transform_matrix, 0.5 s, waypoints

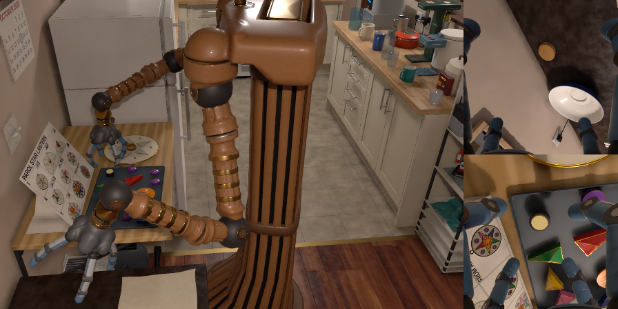R 641 -111 91, 3 5 -100, -78 63 1, 116, tips 0 -73 179, 62 0 179, 0 63 179, -62 0 179. L 414 627 245, 52 12 -85, -69 -53 -50, 195, tips 0 110 179, 110 0 179, 0 -110 179, -110 0 179. Base. Camera -168 1426 1192, 13 -83 -55, -99 -16 0
right matrix: -0.625 -0.780 0.030 0.641 -0.778 0.626 0.046 -0.111 -0.055 0.006 -0.998 0.091; gripper: 0.116; thumb: 0.000 -0.073 0.179; index: 0.062 0.000 0.179; middle: 0.000 0.063 0.179; ring: -0.062 0.000 0.179
left matrix: 0.508 -0.689 0.517 0.414 -0.841 -0.526 0.125 0.627 0.186 -0.498 -0.847 0.245; gripper: 0.195; thumb: 0.000 0.110 0.179; index: 0.110 0.000 0.179; middle: 0.000 -0.110 0.179; ring: -0.110 0.000 0.179
base: 0.000 0.000 0.000

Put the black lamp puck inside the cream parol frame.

right matrix: -0.849 -0.528 0.001 0.645 -0.528 0.849 -0.001 -0.108 0.000 -0.001 -1.000 0.071; gripper: 0.072; thumb: 0.000 -0.049 0.179; index: 0.039 0.000 0.179; middle: 0.000 0.039 0.179; ring: -0.039 0.000 0.179
left matrix: 0.507 -0.689 0.517 0.414 -0.841 -0.526 0.125 0.627 0.186 -0.498 -0.847 0.245
